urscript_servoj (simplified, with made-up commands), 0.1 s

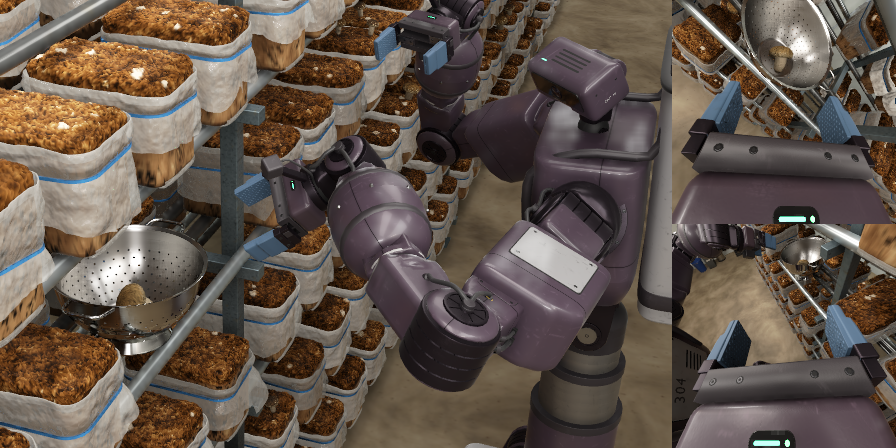R joints 55 33 6 139 -96 85 19, 415 -100 1382, 34 90 -26, 93 -36 -1, 94. L joints 37 91 -14 137 53 -82 -81, 512 366 1269, 80 20 -56, 46 -81 37, 94. Torso joints 279. Camera -5 1686 2035, 25 -84 -48, -95 -30 4
right: servoj([0.9574, 0.5738, 0.1013, 2.4240, -1.6804, 1.4892, 0.3301])
right: rq_move(0)
left: servoj([0.6448, 1.5910, -0.2369, 2.3933, 0.9222, -1.4266, -1.4179])
left: rq_move(0)
set_torso([0.279])

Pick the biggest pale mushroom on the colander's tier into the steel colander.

right: servoj([0.9582, 0.5740, 0.1002, 2.4233, -1.6814, 1.4894, 0.3303])
left: servoj([0.6385, 1.6270, -0.2181, 2.4133, 0.9822, -1.4287, -1.4451])
